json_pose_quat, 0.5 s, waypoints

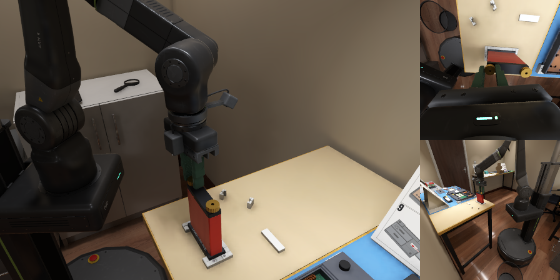R 425 -203 139, 0 0 -100, 60 -80 0, 23. Base. Camera 472 -680 504, -2 86 -51, 100 0 -4
{"arm": {"position": [0.425, -0.203, 0.139], "rotation": [0.000, -0.949, -0.315, 0.000], "gripper": 0.023}, "base": [0.000, 0.000, 0.000]}

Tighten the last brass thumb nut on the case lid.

{"arm": {"position": [0.425, -0.202, 0.139], "rotation": [0.001, -0.998, 0.067, 0.000], "gripper": 0.038}}
